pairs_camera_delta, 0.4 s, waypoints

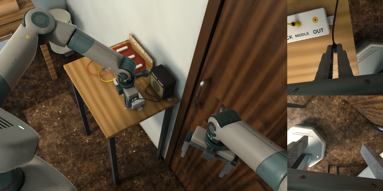R 199 227 908, -4 58 81, 87 42 -25, 128. L -72 40 1252, -1 56 83, 48 73 -49, 10. Base. Camera 1135, 4 -58 -81

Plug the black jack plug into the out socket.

R: position x=+1 y=+0 z=+1 rotation rx=+0.0 ry=+0.1 rz=-0.1 | L: position x=+10 y=-37 z=+24 rotation rx=+11.5 ry=+24.8 rz=-9.5 grip=-10 | base forward=+0 left=+0 turn_left=+0.0
